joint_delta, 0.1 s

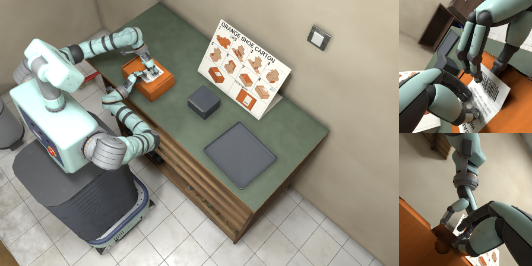R joints 49 4 -78 89 -19 -114 129, 473 90 107, 87 -3 -50, 50 -3 87, 15, tips 13 24 104, 18 52 105, 3 52 105. L joints 52 32 -30 86 104 -95 -23, 528 92 95, 12 0 -99, 2 100 0, 22, tips 12 -22 104, 18 -55 105, 3 -56 105. Torso joints 246. Base. Camera -123 -795 1503, 36 30 -88, 70 -72 4

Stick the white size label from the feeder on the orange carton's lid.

R500500501503501499498501t499499500i499501500m500500500 L494496499493493503489501t501498500i501495502m500500500 B500500500
